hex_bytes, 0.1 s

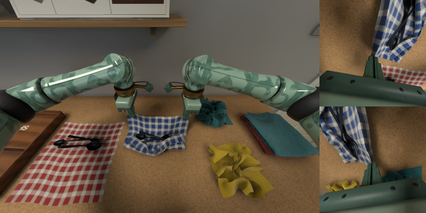R 111 360 294, -1 100 0, 2 0 100, 2. L -121 360 305, 0 100 0, -6 0 -100, 2. Base. Head 0 46. Camera 1265, 0 72 70, 100 0 0

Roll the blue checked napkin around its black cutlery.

8007B17BC7EF802810F7D7F88437C37F78017E0F7F800800800800800
